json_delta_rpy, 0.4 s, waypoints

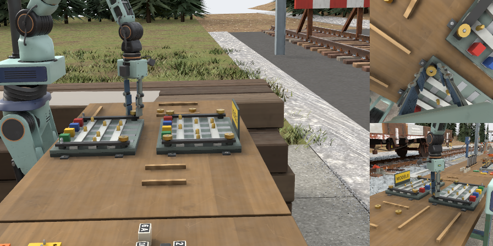R 413 -189 62, -1 -1 -100, 78 -62 0, 37. Base. Camera 574 -1971 439, 1 97 -24, 100 -2 -2

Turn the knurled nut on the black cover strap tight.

{"arm": {"position": {"x": -0.7, "y": 0.6, "z": -1.3}, "rotation": {"roll": 0.8, "pitch": 0.2, "yaw": 55.3}}, "base": {"forward": 0.1, "left": 0.0, "turn_left": 0.0}}
